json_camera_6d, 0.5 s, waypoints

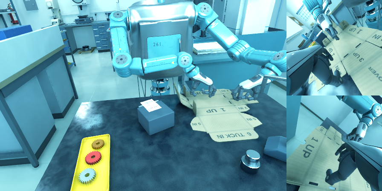R 300 4 868, 5 87 49, 97 6 -22, 38, tips 15 11 113, 15 83 115, 6 43 75. L 465 28 798, 0 88 48, 100 -3 6, 25, tips 16 -19 107, 16 -75 108, 6 -43 75. Base. Camera 477, -8 -87 -48
{"right": {"position": [0.300, 0.004, 0.868], "rotation": [0.217, -0.488, 0.845, 0.975, 0.060, -0.216], "gripper": 0.038, "thumb": [0.015, 0.011, 0.113], "index": [0.015, 0.083, 0.115], "middle": [0.006, 0.043, 0.075]}, "left": {"position": [0.465, 0.028, 0.798], "rotation": [-0.065, -0.479, 0.876, 0.998, -0.028, 0.058], "gripper": 0.025, "thumb": [0.016, -0.019, 0.107], "index": [0.016, -0.075, 0.108], "middle": [0.006, -0.043, 0.075]}, "base": [0.000, 0.000, 0.000]}

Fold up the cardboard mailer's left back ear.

{"right": {"position": [0.303, 0.038, 0.888], "rotation": [0.216, -0.487, 0.846, 0.975, 0.056, -0.217], "gripper": 0.037, "thumb": [0.015, 0.010, 0.113], "index": [0.015, 0.083, 0.115], "middle": [0.006, 0.043, 0.075]}, "left": {"position": [0.475, 0.052, 0.805], "rotation": [-0.044, -0.478, 0.877, 0.999, -0.011, 0.044], "gripper": 0.026, "thumb": [0.016, -0.019, 0.107], "index": [0.016, -0.076, 0.108], "middle": [0.006, -0.043, 0.075]}, "base": [0.000, 0.000, 0.000]}
